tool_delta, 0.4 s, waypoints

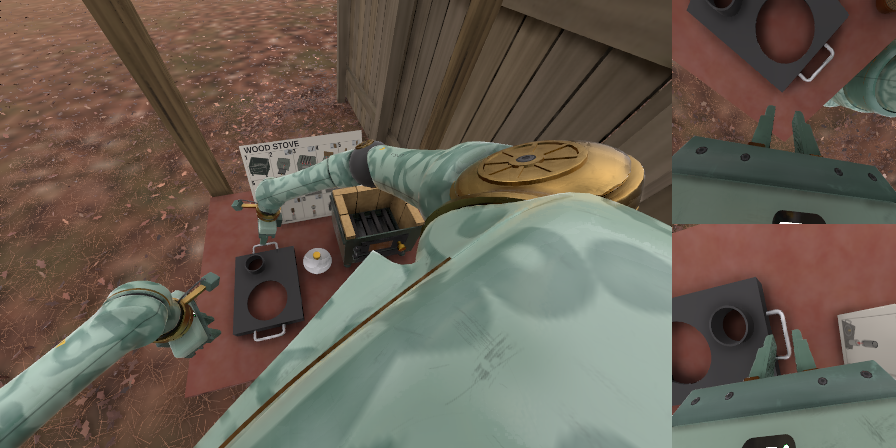R -245 639 402, -34 94 -9, -24 1 97, 24. L -279 542 103, 3 99 11, 65 6 -76, 25. Base. Head -49 54. Camera 715, 0 81 58, 100 0 0

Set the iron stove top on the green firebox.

R500507506499502502500 L571560604491492556501 B500500500
